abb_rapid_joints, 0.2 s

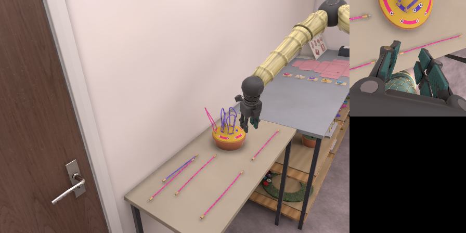R joints 110 34 53 112 85 74 108, 699 -169 195, 13 -27 -95, -55 -82 16, 40. Torso joints 743. Base. Camera 282 865 847, 56 -68 -48, -79 -61 -8
MoveAbsJ [110.3,34.4,53.0,112.4,84.6,74.1,107.9], vmax, fine, tool0;
g_MoveTo 39.8;
Set_torso [743.3];
Set_base [0.0,0.0,0.0];

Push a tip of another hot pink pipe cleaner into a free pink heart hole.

MoveAbsJ [108.3,37.8,54.1,113.2,85.2,71.8,122.3], vmax, fine, tool0;
Set_base [-0.1,0.0,0.0];
